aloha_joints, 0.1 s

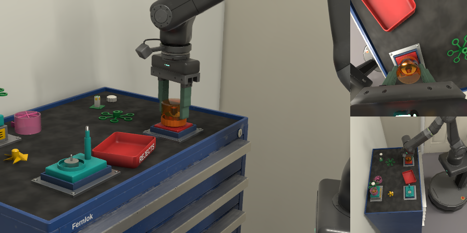R joints 5 29 92 0 59 118, 504 -103 56, 0 0 -100, 84 -54 0, 56. Torso joints 489. Base. Camera 210 1123 445, 22 -93 -31, -97 -24 3
[0.084, 0.514, 1.598, -0.001, 1.030, 2.055, 0.51, 0.489, 0.000, 0.000, 0.000]

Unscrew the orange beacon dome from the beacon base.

[0.085, 0.513, 1.598, -0.001, 1.031, 1.574, 0.42, 0.489, 0.000, 0.000, 0.000]
